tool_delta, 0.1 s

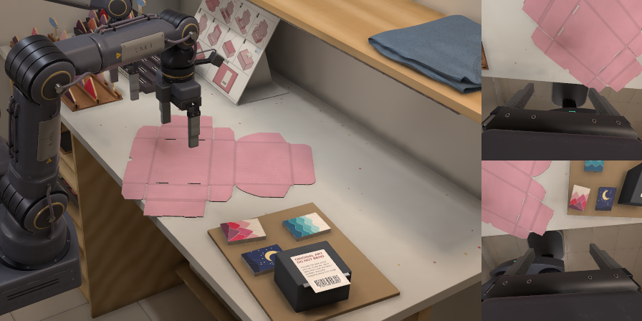R -114 770 1394, 0 100 0, 54 0 -84, 110. L -280 838 1739, 0 100 0, 54 0 -84, 110. Base. Camera 1043, 1 52 86, 100 -2 0

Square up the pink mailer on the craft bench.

R501500500500500500500 L500500500500500500500 B503534494
